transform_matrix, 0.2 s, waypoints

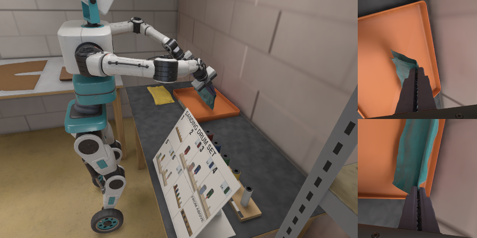R 661 -128 163, 60 27 -75, 76 11 64, 3. L 648 100 163, 62 -21 -76, 77 -4 64, 3. Base. Camera 124 -1129 714, 27 79 -55, 96 -29 5
right matrix: -0.257 0.760 0.598 0.661 0.956 0.109 0.273 -0.128 0.142 0.641 -0.754 0.163; gripper: 0.003
left matrix: 0.162 0.769 0.619 0.648 0.978 -0.041 -0.206 0.100 -0.133 0.638 -0.758 0.163; gripper: 0.003
base: 0.000 0.000 0.000

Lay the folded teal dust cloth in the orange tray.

right matrix: -0.338 0.649 0.682 0.706 0.939 0.184 0.291 -0.108 0.063 0.738 -0.672 0.161; gripper: 0.006
left matrix: 0.226 0.669 0.708 0.691 0.973 -0.115 -0.202 0.121 -0.054 0.734 -0.677 0.160; gripper: 0.001
